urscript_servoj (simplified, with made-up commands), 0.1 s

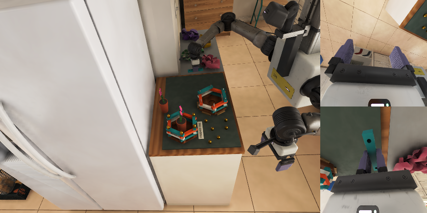R joints 111 71 -120 106 -86 78 -138, 470 -433 86, 0 0 -100, -15 -99 0, 17. L joints -12 122 23 96 122 -94 17, 429 475 347, 0 0 -100, 0 -100 0, 94. Torso joints 526. Base. Camera 778 807 1036, 1 -70 -71, -98 15 -15
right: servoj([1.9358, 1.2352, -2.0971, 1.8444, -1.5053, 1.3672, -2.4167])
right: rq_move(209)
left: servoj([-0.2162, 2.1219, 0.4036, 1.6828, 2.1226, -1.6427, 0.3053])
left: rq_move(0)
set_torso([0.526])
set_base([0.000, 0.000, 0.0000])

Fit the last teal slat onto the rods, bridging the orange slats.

right: servoj([1.9341, 1.1342, -2.0548, 1.9159, -1.4786, 1.3782, -2.1568])
right: rq_move(225)
left: servoj([-0.2160, 2.1239, 0.4050, 1.6796, 2.1242, -1.6445, 0.3036])
set_base([0.000, 0.000, -0.0001])
